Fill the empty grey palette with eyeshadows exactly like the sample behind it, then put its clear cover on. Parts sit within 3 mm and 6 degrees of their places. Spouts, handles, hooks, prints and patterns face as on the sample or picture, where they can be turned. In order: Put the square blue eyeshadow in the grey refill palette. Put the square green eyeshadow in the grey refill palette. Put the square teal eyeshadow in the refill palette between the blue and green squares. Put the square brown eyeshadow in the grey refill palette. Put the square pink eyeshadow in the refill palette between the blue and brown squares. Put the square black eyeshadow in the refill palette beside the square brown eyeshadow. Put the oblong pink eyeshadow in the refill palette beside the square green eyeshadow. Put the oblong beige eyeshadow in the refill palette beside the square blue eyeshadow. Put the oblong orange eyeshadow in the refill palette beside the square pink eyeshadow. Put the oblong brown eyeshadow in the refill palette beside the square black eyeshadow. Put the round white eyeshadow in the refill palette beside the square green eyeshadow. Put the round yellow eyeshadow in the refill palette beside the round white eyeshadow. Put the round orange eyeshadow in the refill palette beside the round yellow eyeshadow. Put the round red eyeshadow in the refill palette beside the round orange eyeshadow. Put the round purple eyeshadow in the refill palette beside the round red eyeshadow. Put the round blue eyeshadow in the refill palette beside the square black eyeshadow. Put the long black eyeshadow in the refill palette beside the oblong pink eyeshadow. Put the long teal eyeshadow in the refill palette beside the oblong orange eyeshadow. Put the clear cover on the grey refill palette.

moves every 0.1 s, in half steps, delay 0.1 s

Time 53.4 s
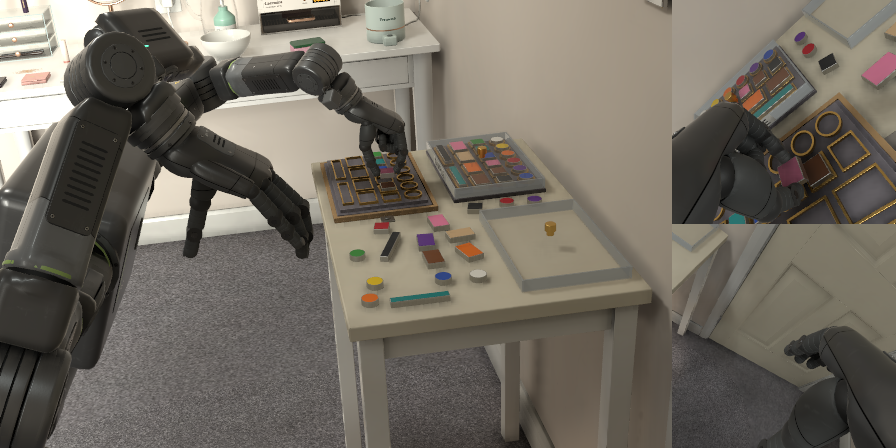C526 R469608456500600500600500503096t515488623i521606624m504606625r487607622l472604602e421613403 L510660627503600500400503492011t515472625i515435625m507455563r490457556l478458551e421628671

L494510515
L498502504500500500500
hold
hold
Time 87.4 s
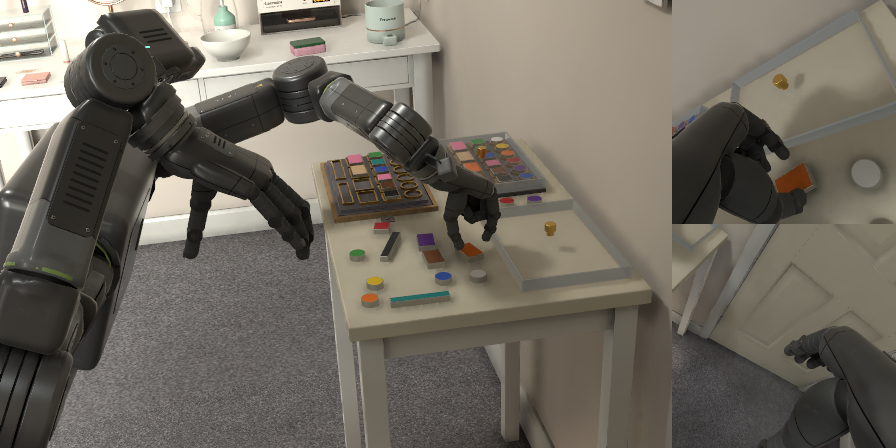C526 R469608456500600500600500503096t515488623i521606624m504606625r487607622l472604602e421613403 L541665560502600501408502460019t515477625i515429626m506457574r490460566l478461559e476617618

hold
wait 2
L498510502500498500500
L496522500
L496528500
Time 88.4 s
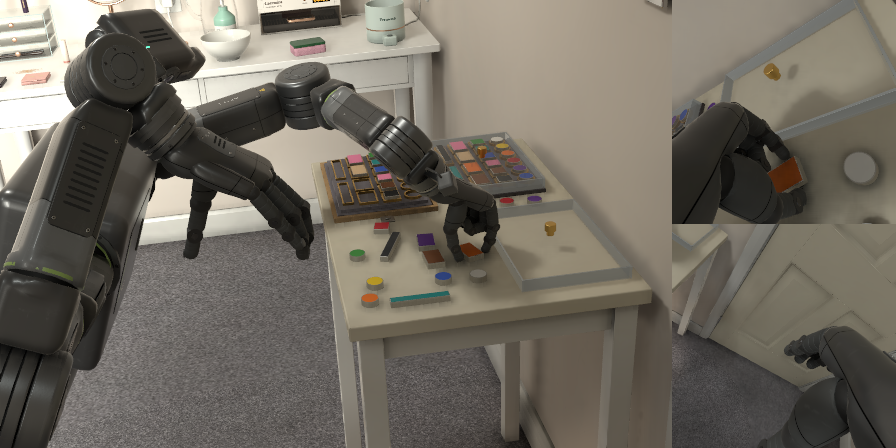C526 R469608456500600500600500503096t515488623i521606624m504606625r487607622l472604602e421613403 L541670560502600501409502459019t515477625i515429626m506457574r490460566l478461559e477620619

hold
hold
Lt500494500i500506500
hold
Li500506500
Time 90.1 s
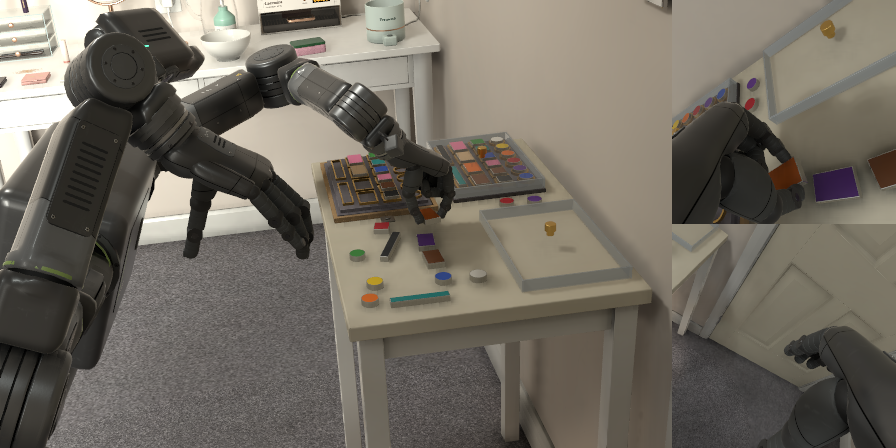C526 R469608456500600500600500504096t515488623i521606624m504606625r487607622l472604602e421613403 L525663585502600501405502470012t515473624i515435625m506457566r490459559l479460554e462618644

L431468605500514502500e397512589
L431480607500514502500m500499498r500499498l500499498e390522582
L431490609500514502500e380530577
L431498607500512500500e378534564
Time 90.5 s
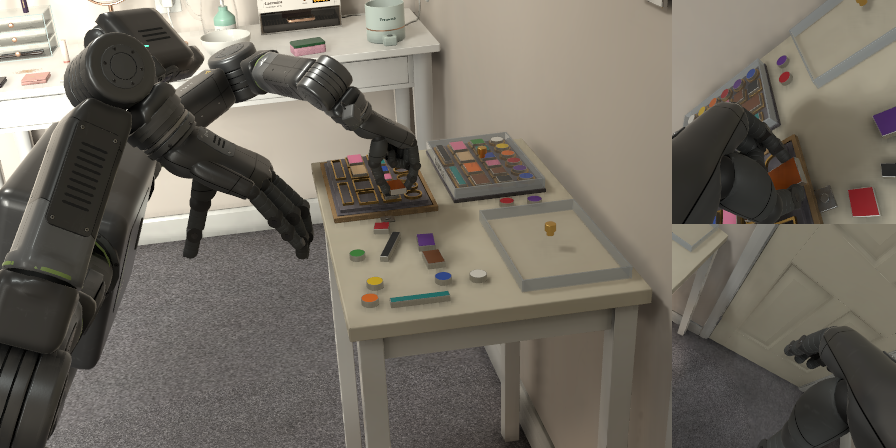C526 R469608456500600500600500503096t515488623i521606624m504606625r487607622l472604602e421613403 L512658605502600500402502479013t515473624i515435625m506456563r490458557l478458551e442620661

L431504605500512500500e375538552
L444512586500510500500
L461524558
L481528528500504502500
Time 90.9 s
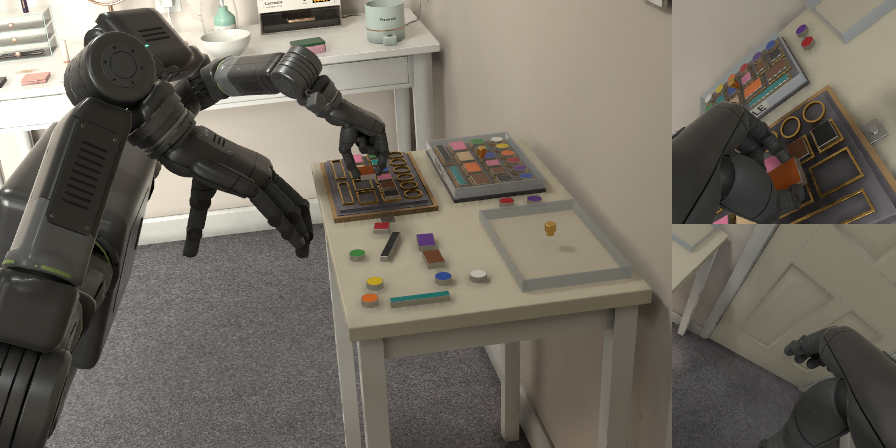C526 R469608457500600500600500504096t515488623i521606624m504606625r487607622l472604602e421613403 L500659623503600500401503486013t515473624i515435625m506456563r490458556l478458551e419627672

hold
hold
hold
hold
L498498500
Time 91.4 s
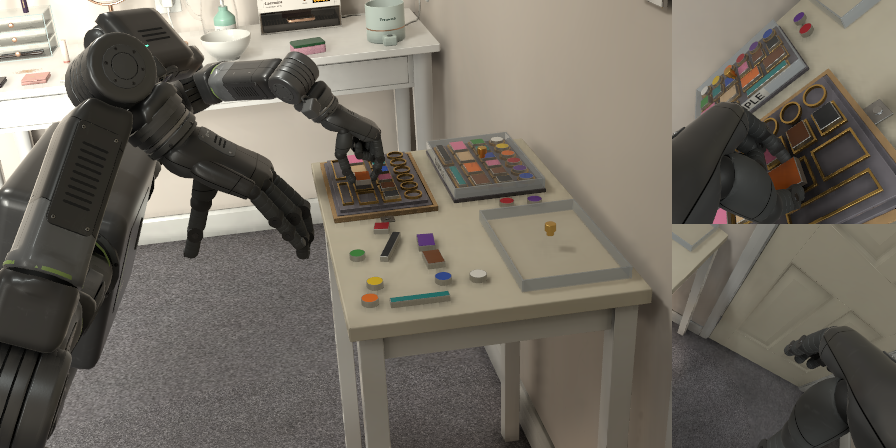C526 R469608456500600500600500503096t515488623i521606624m504606625r487607622l472604602e421613403 L499663625502600500401502487013t515473624i515435625m506456563r490458556l478458551e414629673

hold
hold
L498498498
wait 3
L500502498500498498500
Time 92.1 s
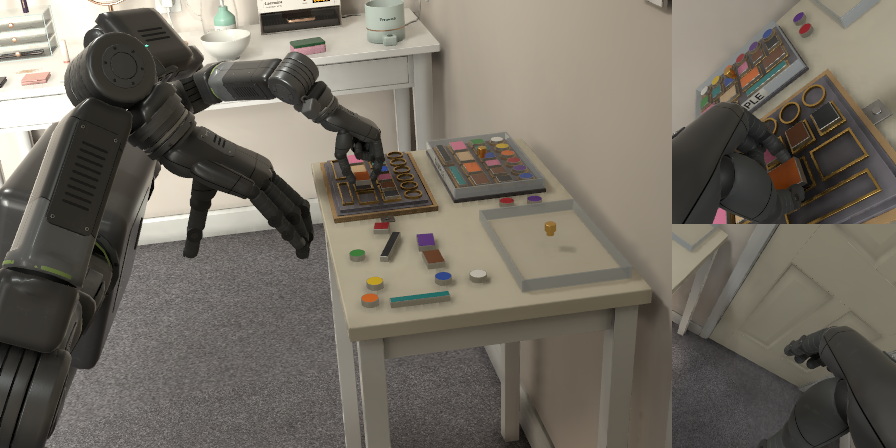C526 R469608456500600500600500503096t515488623i521606624m504606625r487607622l472604602e421613403 L499663625502600500401502487013t515473624i515435625m506456563r490458556l478458551e414629673

L500504498500496498500
L498508498
L498508498
hold
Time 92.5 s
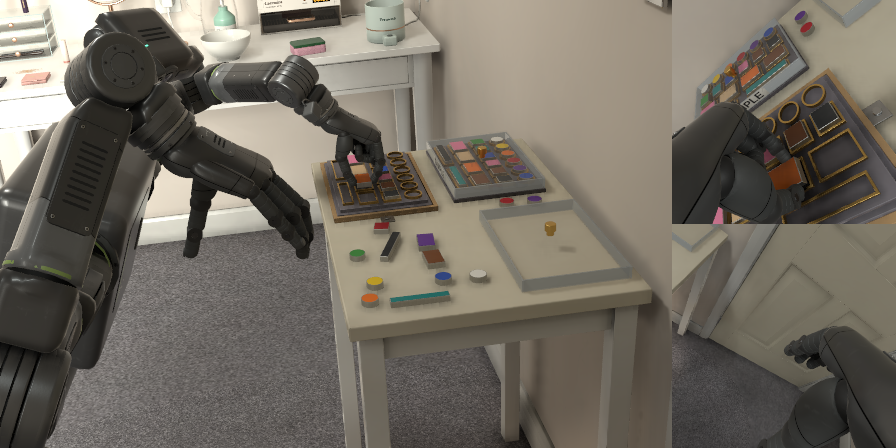C526 R469608456500600500600500503096t515488623i521606624m504606625r487607622l472604602e421613403 L499664625502600500401502485013t515473624i515435625m506456563r490458556l478458551e414629673

L498500500
hold
hold
Lt501496499i501505499
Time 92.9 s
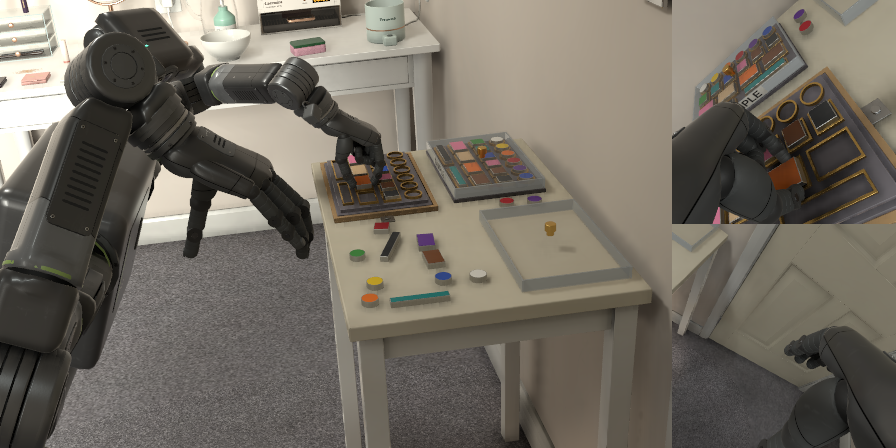C526 R469608456500600500600500503096t515488623i521606624m504606625r487607622l472604602e421613403 L499665625502600500401502485013t515473624i515435625m506456563r490458556l478458551e414629673

Lt501500500i500501500
Lt500501500i500499500
Lt500501500i500498500
Lt500502500i500498500
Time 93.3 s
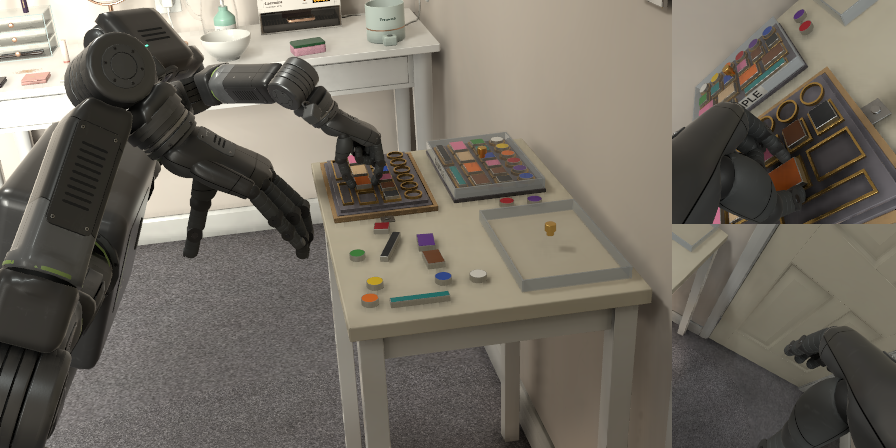C526 R469608456500600500600500503096t515488623i521606624m504606625r487607622l472604602e421613403 L499665625502600500401502485015t515475624i515433626m506456563r490458556l478458551e414629673

Lt500503500i500497500
Li500498500
Lt500503500
Lt499503500
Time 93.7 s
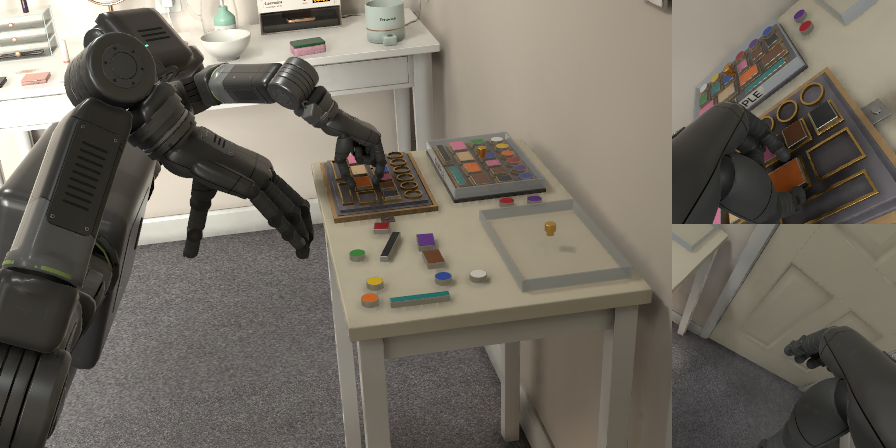C526 R469608456500600500600500503096t515488623i521606624m504606625r487607622l472604602e421613403 L499664625502600500401502485017t515476624i515431625m506456563r490458556l478458551e414629673

Lt499504500
Li500498500
hold
hold
Lt500504501
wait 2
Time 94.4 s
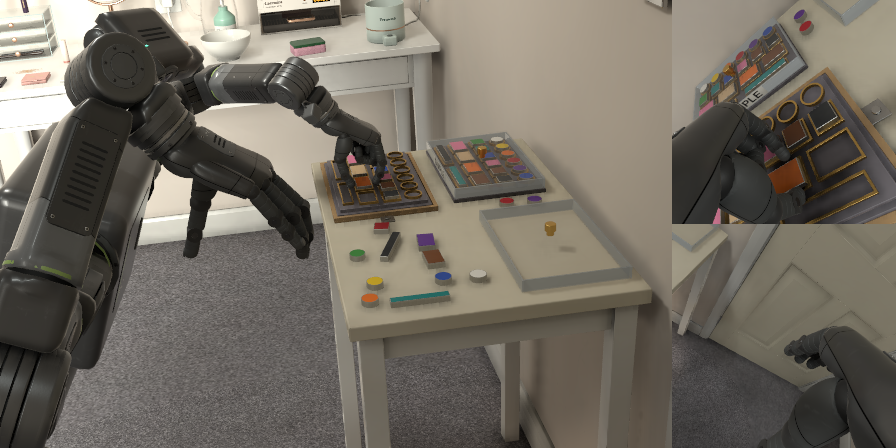C526 R469608456500600500600500503096t515488623i521606624m504606625r487607622l472604602e421613403 L499664625502600500401502485018t515476624i515431625m506456563r490458556l478458551e414629673

L498496500t500505501
L498494500i499498500
L498490500
L498488498
L504480486t500501500m500500502r500501502l500501501
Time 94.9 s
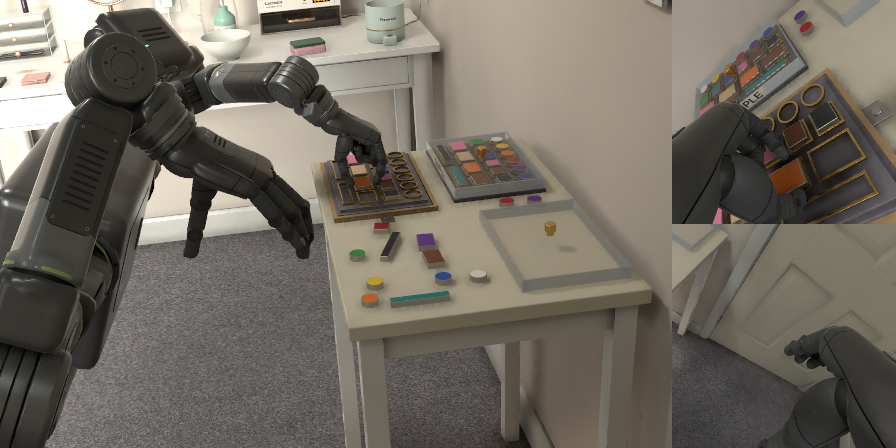C526 R469608456500600500600500503096t515488623i521606624m504606625r487607622l472604602e421613403 L499664625502600500401502485022t515479625i515429625m506456563r490458556l478458551e414629673

L512478469t500497499m500501506r500503503
L523482442i501500500m500500506r500501506l501502505
L532490417t500497500m500500506r500501504l500501503e586468472
L538496402m500500505r500501503l501502504
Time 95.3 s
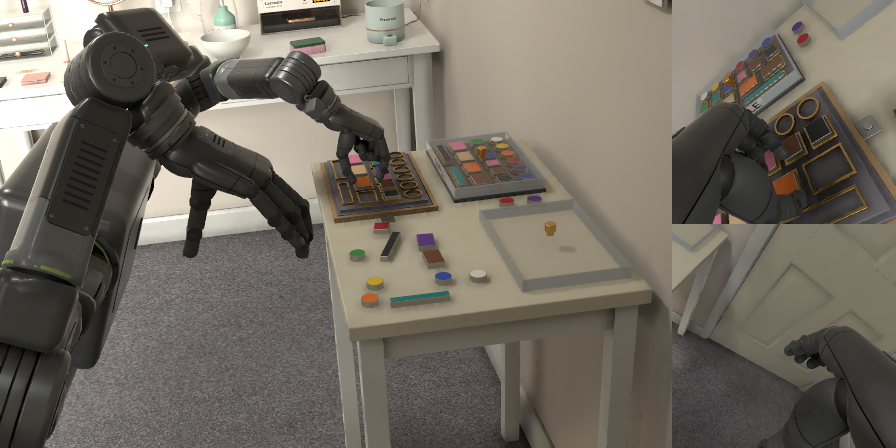C526 R469608457500600500600500503096t515488623i521606624m504606625r487607622l472604602e421613403 L501661619502600500401502485020t515478624i515429625m506457568r491460559l478460553e420627671

L540496396m500501504r500500502l501502503
L540498396m500500502r500500502l501501503
L540498396500498500500m500500502r500500502
L538500398r500500502e595474429
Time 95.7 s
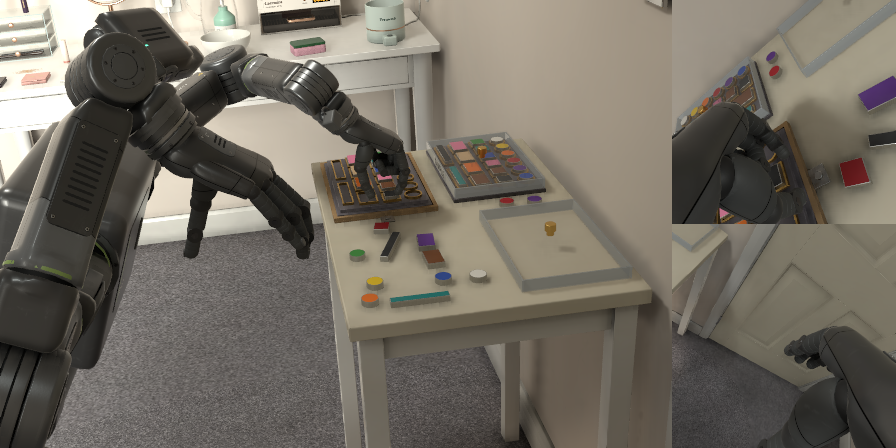C526 R469608456500600500600500503096t515488623i521606624m504606625r487607622l472604602e421613403 L509660600502600500401502485019t515477625i515429625m506457573r491460563l479462557e440621663

L540498396l500500501
L538498398r499499501
L538500398r499499501l500499501
L538502402e569490413
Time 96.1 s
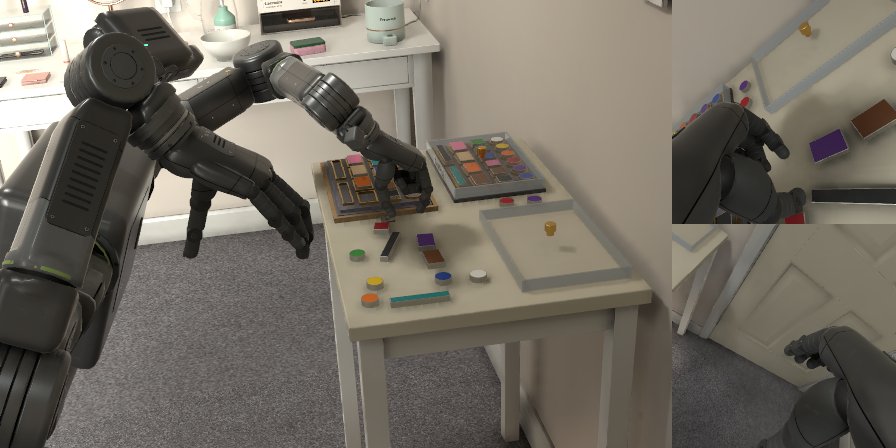C526 R469608456500600500600500503096t515488623i521606624m504606625r487607622l472604602e421613403 L517660580502600501401502484019t515477625i515429625m506457574r490460565l479462559e458617648

L535506409r500500501e558492418
L526516437e539500440
L515522461
L503518488
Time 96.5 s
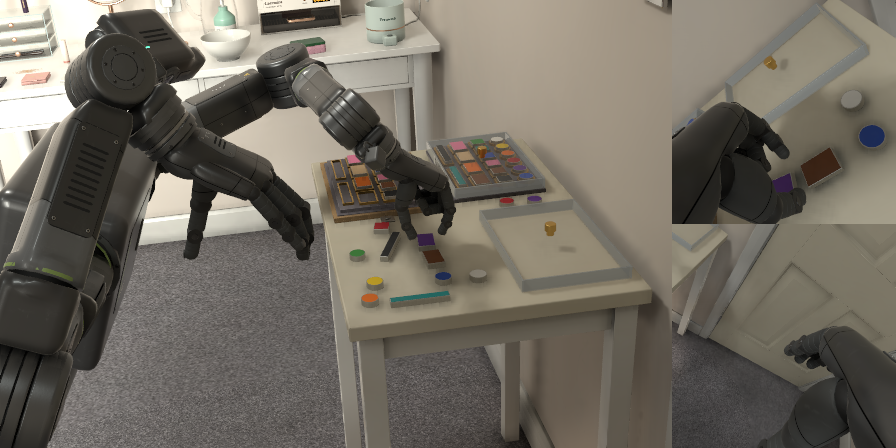C526 R469608456500600500600500503096t515488623i521606624m504606625r487607622l472604602e421613403 L524662562502600501401502484019t515477625i515429625m506457574r490460566l479461559e469616633

L498508498
hold
L500498502
hold
